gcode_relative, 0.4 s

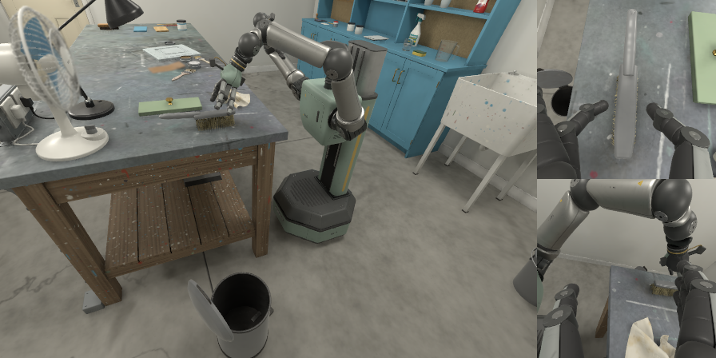R 371 -58 1129, 20 93 -31, 92 -7 38, 126, tips 0 -75 145, 23 74 147, 0 74 147, -23 74 147. L 652 121 1001, 59 1 -81, 0 -100 -1, 51, tips 0 36 145, 23 -102 129, 0 -32 146, -23 -103 129. Camera 831 1059 1402, -31 -71 -64, -93 37 4

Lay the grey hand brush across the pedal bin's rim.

T2 G91 G1 X19.1 Y-1.5 Z-32.4 A0.0 B0.0 C0.0 S45.9
T2 M100 (thumb) 0.0 -6.5 0.0
T2 M100 (middle) 0.0 6.1 -0.2
